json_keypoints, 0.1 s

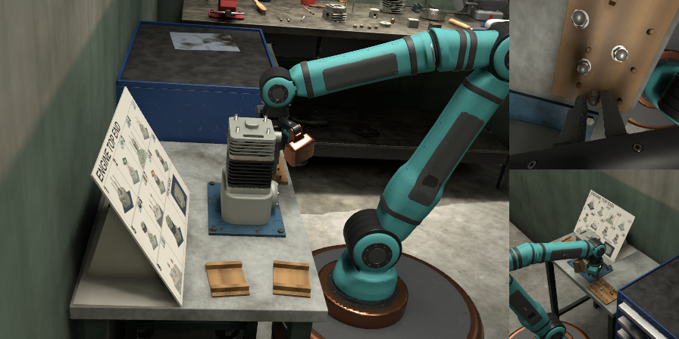R 361 -39 32, 0 0 -100, -90 -44 0, 19. Camera 665 1305 728, -17 -88 -45, -98 15 9
{"arm": {"points": [361.4, -39.6, 152.2, 379.2, -30.9, 32.2, 343.8, -48.1, 32.2]}}

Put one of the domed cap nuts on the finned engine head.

{"arm": {"points": [361.5, -39.5, 145.6, 379.4, -30.7, 25.6, 344.0, -48.0, 25.5]}}
